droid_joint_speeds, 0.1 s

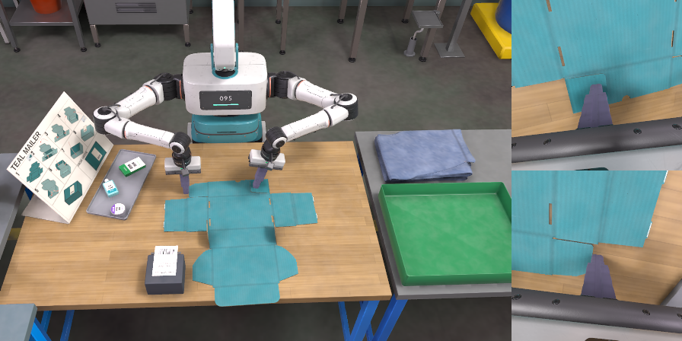R joints 99 43 -94 112 -83 90 -113, 411 -163 12, -1 0 -100, 3 -100 0, 0. L joints 108 45 -103 116 -74 71 -111, 403 111 25, 1 -25 -97, 3 -97 25, 0. Torso joints 211. Base. Camera 1663 7 1491, -67 5 -74, 5 100 2

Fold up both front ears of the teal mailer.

[0.00, -0.04, 0.00, -0.02, 0.00, 0.00, 0.02, 1.00, -0.05, 0.05, 0.00, -0.01, 0.01, -0.05, -0.06, 1.00, 0.001, 0.000, 0.000, 0.00]
